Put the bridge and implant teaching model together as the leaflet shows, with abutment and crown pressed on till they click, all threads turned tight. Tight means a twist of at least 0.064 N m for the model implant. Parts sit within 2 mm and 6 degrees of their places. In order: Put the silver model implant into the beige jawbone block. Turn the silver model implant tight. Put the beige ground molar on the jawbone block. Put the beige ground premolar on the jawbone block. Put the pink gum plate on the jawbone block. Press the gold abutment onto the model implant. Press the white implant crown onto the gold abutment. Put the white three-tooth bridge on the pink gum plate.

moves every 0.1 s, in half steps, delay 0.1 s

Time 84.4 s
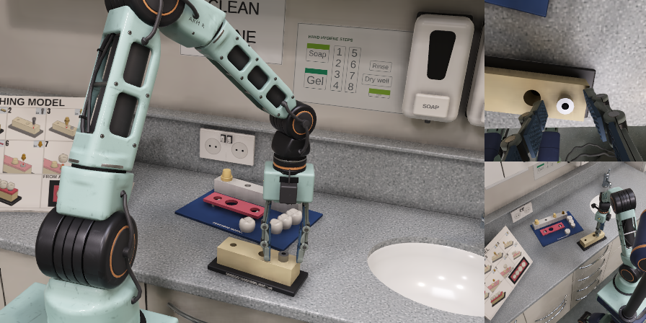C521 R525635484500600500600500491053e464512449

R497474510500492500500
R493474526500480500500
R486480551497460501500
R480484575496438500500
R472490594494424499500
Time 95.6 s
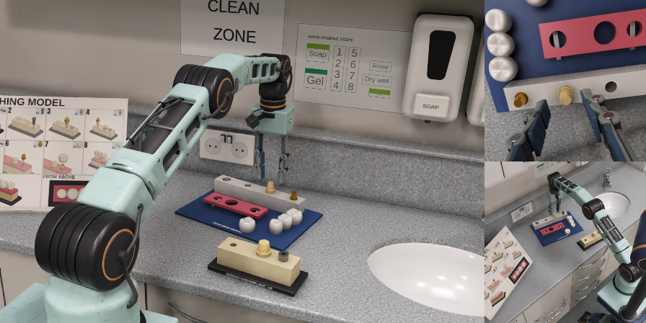C521 R523630569503600505410500543045e484556486

hold
R500506500500500500492
R500514500
R499526502
R499534502
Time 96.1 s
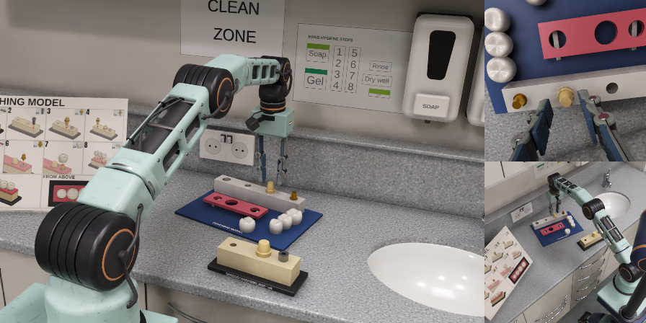C521 R523633569503600505410500543037e484556486

R499530502502500501500
R500520500
hold
hold
hold
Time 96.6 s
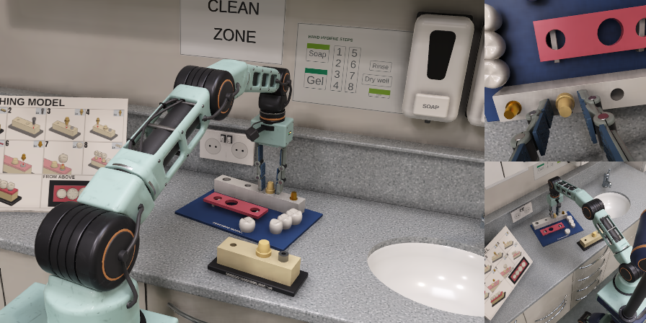C521 R523637569502600506410500543037e484556486

R500500500500500500463
hold
hold
hold
hold
hold
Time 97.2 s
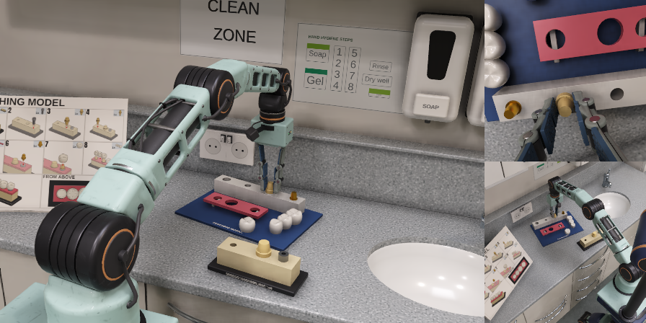C521 R523637569502600506410500543023e484556486

R500492500
R500480500
R500464500
R500450500
R498448492
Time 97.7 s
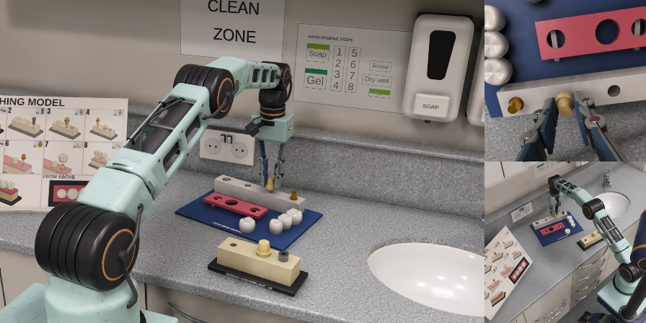C521 R523632569502600506410500543023e484555486

R491458475
R484468450
R476476423
R469480402
R464482390
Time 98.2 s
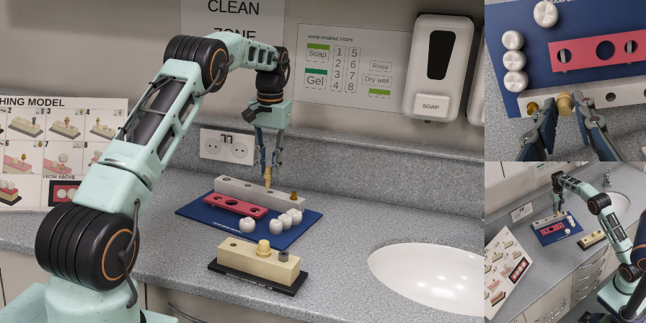C521 R519622556503600507410500543023e478532472

R461484383
R460486381
R460486381
R461486379
R462486382
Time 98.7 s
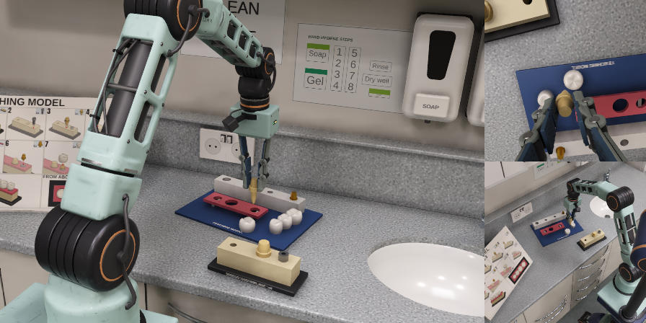C521 R508618525503600507410500543023e467511446

R463490387
R466496402496500503500
R473502424
R484510450
R493518476
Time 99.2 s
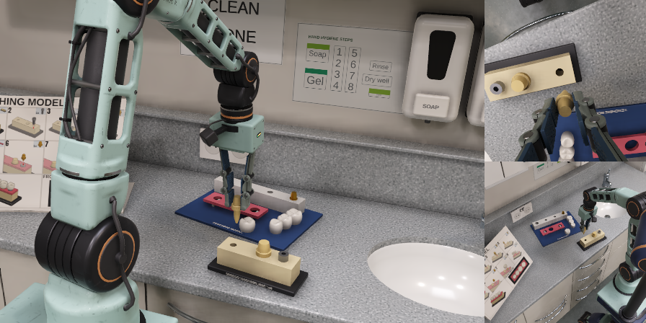C521 R499616499503600507410500543023e457505427

R498516495
R500510500
hold
hold
R500504500
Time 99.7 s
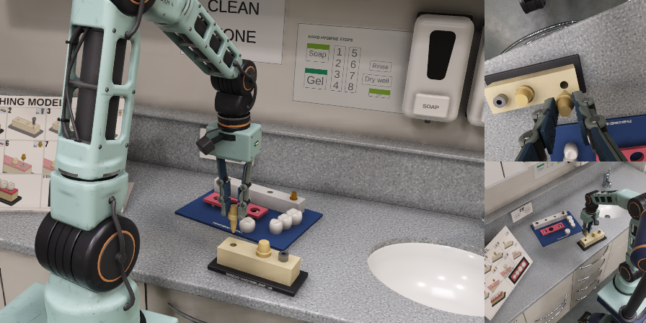C521 R499619497502600506410500543023e458505428

R500512500
R500522500
R499530502
R500534500
R500536500
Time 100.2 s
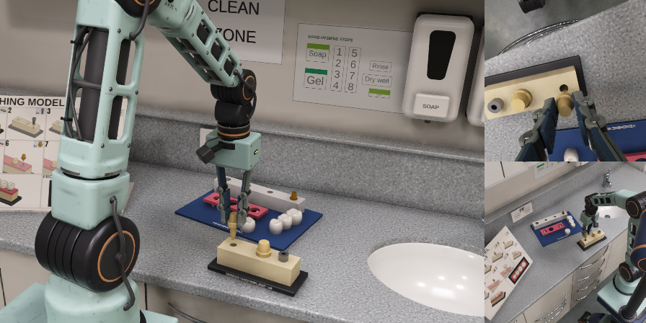C521 R499626497502600505410500543023e460506431

R500536500
R498534499
R498528499
R497522501
R497518501
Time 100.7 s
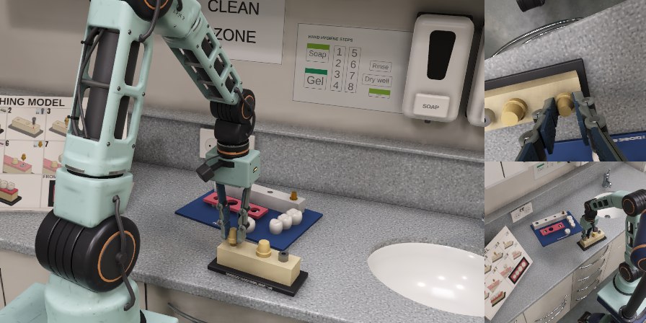C521 R499634497503600505410500543023e462507436

R499512502
hold
hold
R497502501502500501540
R497502501502500501540
R497502501500500500540
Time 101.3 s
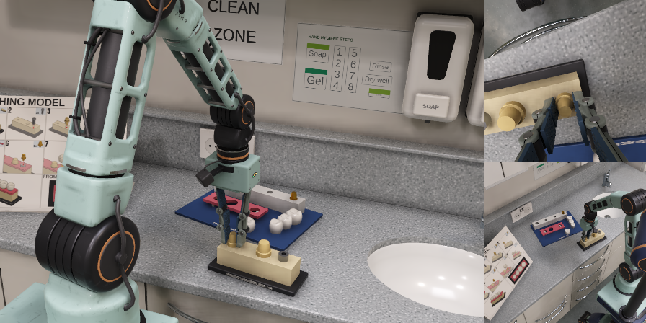C521 R499636497502600506410500543028e463507437

R500500500500500500540
R502498501500500500528
hold
R500500500
hold
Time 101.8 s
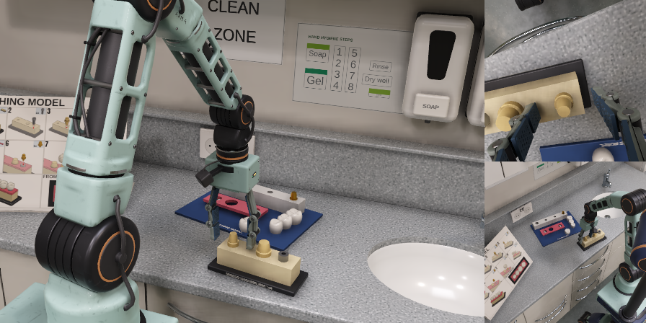C521 R499636497503600506410500543073e463507437

R500498500
R501488498
R501476498
R502464501
R501460507500496500500
R501470528498482499500
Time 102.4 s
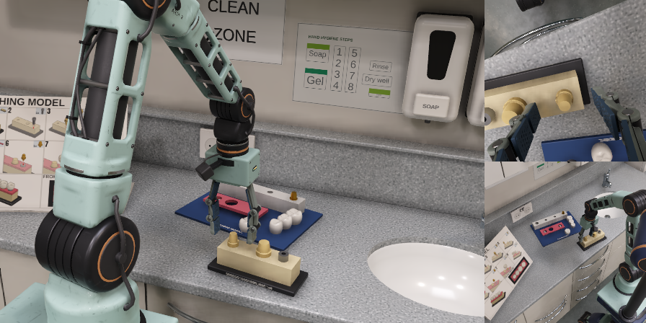C521 R499630497503600506410500543073e461506433

R499482552497466501500
R500498580497450501500
R501508598497436501500
R501514612498428499500
R501516616498424499500e550550579
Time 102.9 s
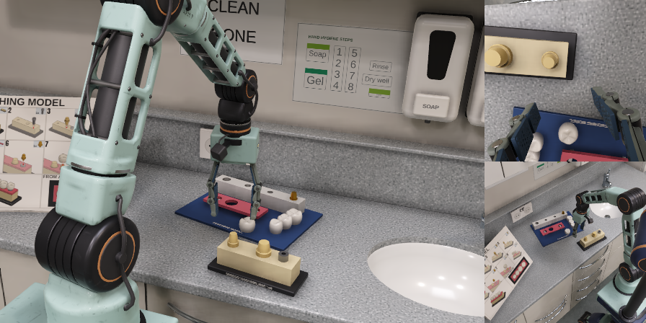C521 R499627517500600504400500500073e469513448

R500516618498422499500
R503514617499424497500
R500516614501426498500
R498518608501430498500
R500520589501442498500
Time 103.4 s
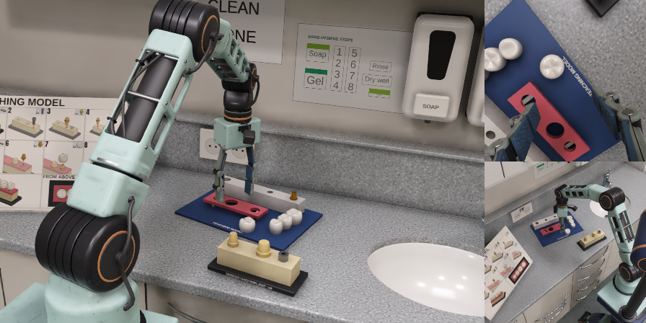C521 R499631548498600501425499434073e480532470

R499522565501458498500
R501522537503476499500
R501520514
hold
R500504500501500498500
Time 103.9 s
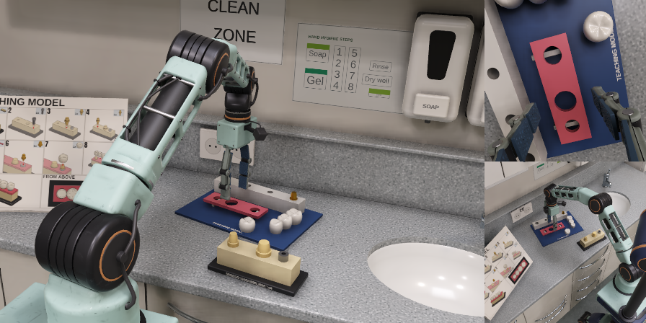C521 R499637560498600501446500416073e482541478

hold
hold
R500506500500500500492
R500514500
R502526501498502499500
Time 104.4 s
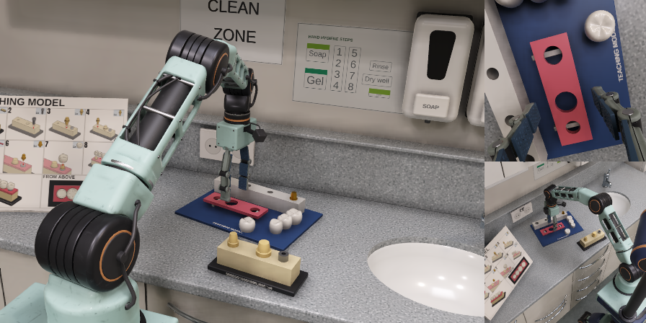C521 R499638560499600501446500416069e482541478

R502532501
R501526503
R500518500
R500508500
hold
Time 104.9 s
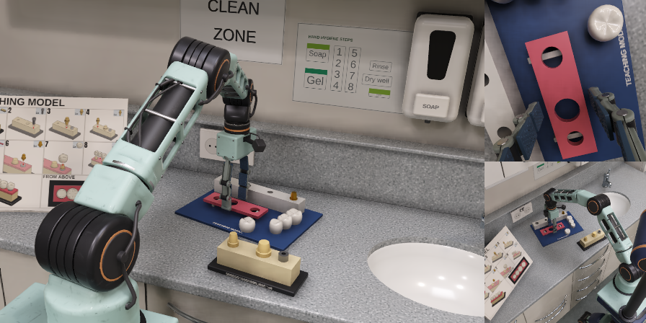C521 R500645560499600500445500416065e482544480

hold
R500500500500500500460
R500500500500500500460
R500500500500500500460
R500500500500500500460
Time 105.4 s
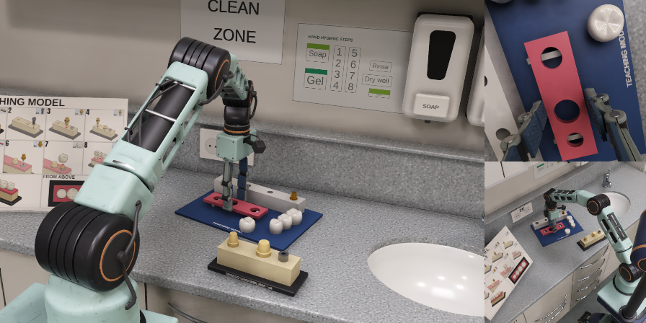C521 R500645560499600500445500416052e482544480

R500500500500500500490
R500500500500500500490
R500498500500500500490
R500486500
R501470498500504500500
R502458483500520500500
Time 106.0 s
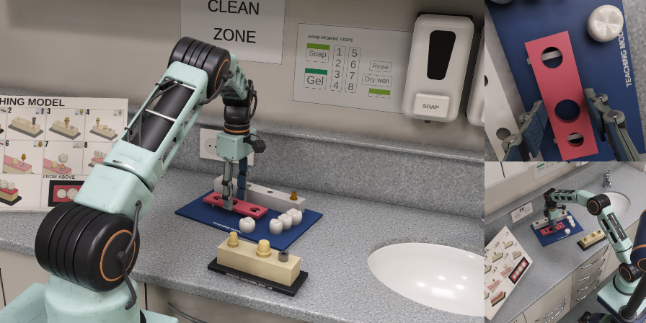C521 R500643560499600500445500416051e482543479

R506456467500540500500
R510458451500560500500
R512466440500574500500
R511474433500582500500
R512480431499584502500
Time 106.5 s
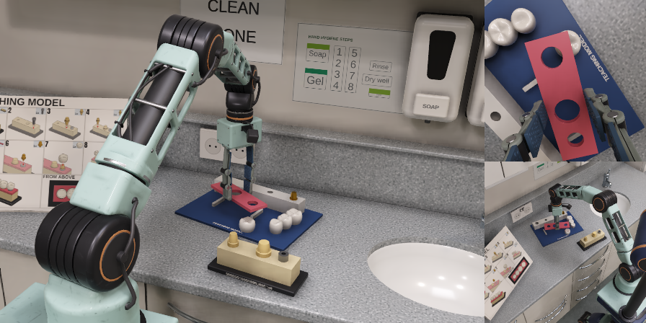C521 R502632549500600501411501454051e477529468

R513482430499584502500
R513484430497584501500
R512484431498586499500
R513484434500584500500
R512484431499584502500
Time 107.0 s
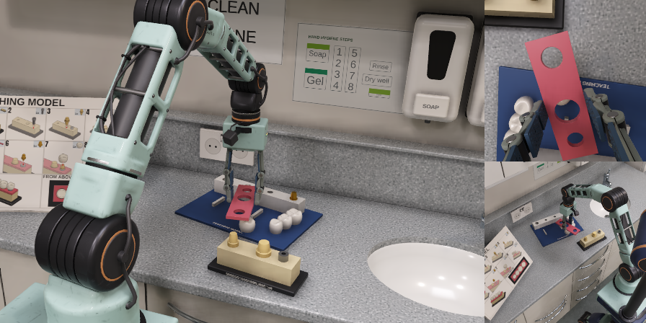C521 R505628530501600501406500533051e470518457

R512484431499584502500
R512486431498584499500
R512486431498584499500
R512484431499586502500
R514484432499584502500
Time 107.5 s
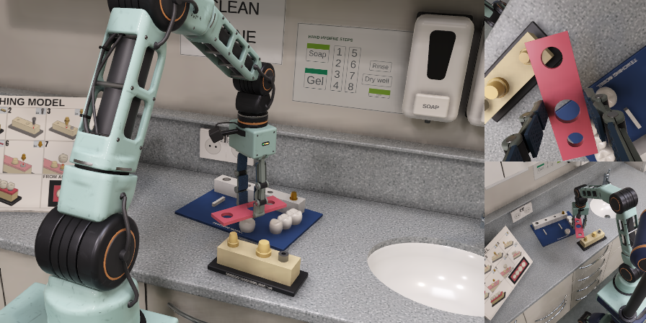C521 R508624511501600501459500591051e464511446

R514488432499584502500
R511492433500584500500
R509500441500574500500
R509508450498560499500
R506518467497540501500
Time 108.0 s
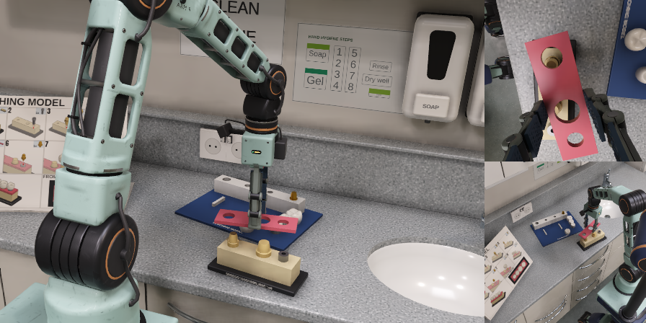C521 R512622494500600501532499595051e461507437

R504524484500522500500
R501524494500510500500
R499520497
hold
hold
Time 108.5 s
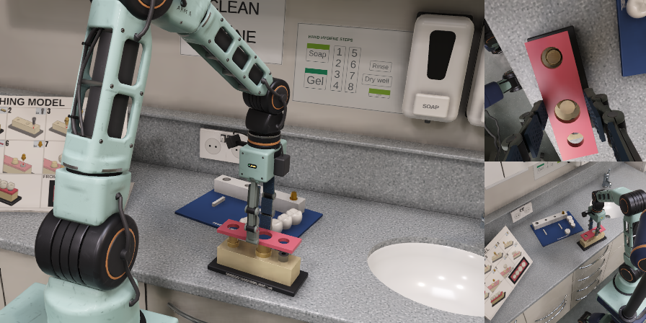C521 R512628490500600500547500588051e462508438

hold
R500500500
R502502501
R500508500
R500512500500498500500
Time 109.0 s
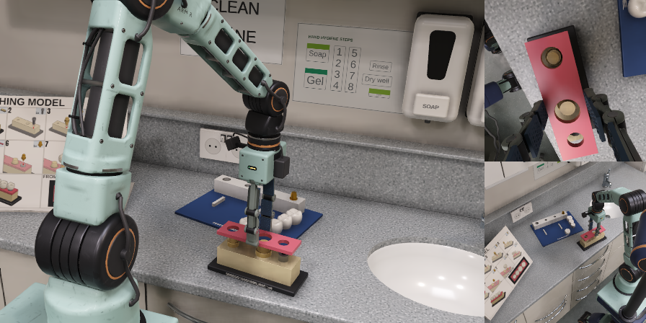C521 R512628490500600500546500589051e462508439

R500516500
R500516500
hold
hold
hold
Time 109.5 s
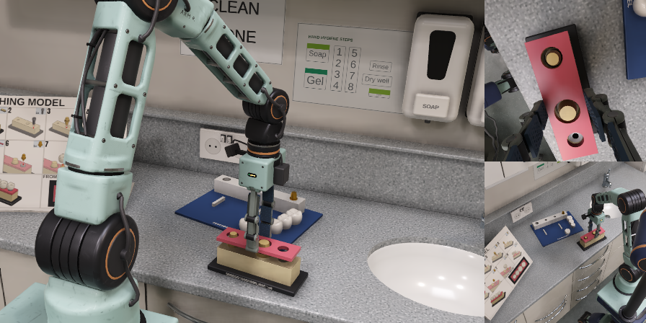C521 R512631490500600500546500589051e463509440

R502500501
hold
R500502500
R501504498
R500508500
